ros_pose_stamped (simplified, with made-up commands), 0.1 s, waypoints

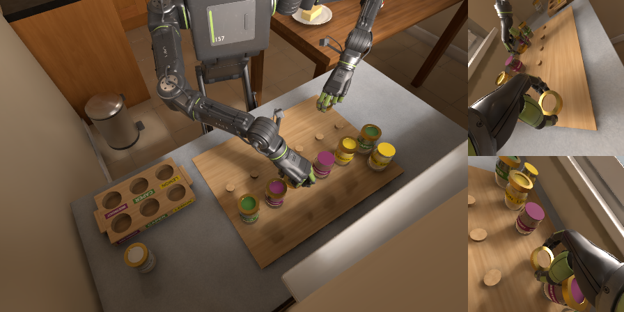R 618 69 911, 1 0 -100, 56 83 0, 53, tips 15 13 124, 24 81 125, 6 81 125, -10 40 59, -22 41 54. L 347 291 911, 0 -1 -100, -70 72 0, 53, tips 16 -12 124, 24 -80 125, 6 -79 125, -10 -40 59, -21 -40 54. Base. Camera 979 -170 1650, -55 9 -83, 22 97 -4
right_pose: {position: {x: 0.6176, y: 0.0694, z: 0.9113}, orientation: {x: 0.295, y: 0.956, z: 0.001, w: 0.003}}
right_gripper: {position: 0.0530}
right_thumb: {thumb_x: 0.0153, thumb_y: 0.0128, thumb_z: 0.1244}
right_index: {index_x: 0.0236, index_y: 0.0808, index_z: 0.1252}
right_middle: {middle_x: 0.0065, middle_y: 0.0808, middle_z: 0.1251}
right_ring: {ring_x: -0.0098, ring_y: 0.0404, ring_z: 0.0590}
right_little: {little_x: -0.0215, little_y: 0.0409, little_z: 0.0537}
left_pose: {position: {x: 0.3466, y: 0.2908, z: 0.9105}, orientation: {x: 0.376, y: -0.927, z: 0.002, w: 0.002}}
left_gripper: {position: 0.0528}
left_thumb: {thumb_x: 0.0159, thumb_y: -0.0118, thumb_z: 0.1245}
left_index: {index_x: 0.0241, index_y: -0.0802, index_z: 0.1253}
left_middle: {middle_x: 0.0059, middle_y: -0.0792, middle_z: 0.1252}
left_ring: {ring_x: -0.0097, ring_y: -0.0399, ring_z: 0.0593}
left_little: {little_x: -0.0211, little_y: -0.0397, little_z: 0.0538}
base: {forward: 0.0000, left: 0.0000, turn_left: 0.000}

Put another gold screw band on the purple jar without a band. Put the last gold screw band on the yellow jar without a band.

right_pose: {position: {x: 0.6111, y: 0.0976, z: 0.9808}, orientation: {x: 0.402, y: 0.916, z: 0.003, w: -0.001}}
right_gripper: {position: 0.0391}
right_thumb: {thumb_x: 0.0162, thumb_y: 0.0290, thumb_z: 0.1225}
right_index: {index_x: 0.0226, index_y: 0.0717, index_z: 0.1244}
right_middle: {middle_x: 0.0065, middle_y: 0.0727, middle_z: 0.1238}
right_ring: {ring_x: -0.0098, ring_y: 0.0415, ring_z: 0.0568}
right_little: {little_x: -0.0213, little_y: 0.0413, little_z: 0.0518}
left_pose: {position: {x: 0.4137, y: 0.3109, z: 0.9575}, orientation: {x: 0.371, y: -0.929, z: 0.004, w: 0.000}}
left_gripper: {position: 0.0382}
left_thumb: {thumb_x: 0.0168, thumb_y: -0.0285, thumb_z: 0.1225}
left_index: {index_x: 0.0235, index_y: -0.0715, index_z: 0.1246}
left_middle: {middle_x: 0.0058, middle_y: -0.0706, middle_z: 0.1233}
left_ring: {ring_x: -0.0097, ring_y: -0.0404, ring_z: 0.0576}
left_little: {little_x: -0.0210, little_y: -0.0407, little_z: 0.0521}
base: {forward: -0.0001, left: 0.0000, turn_left: 0.000}
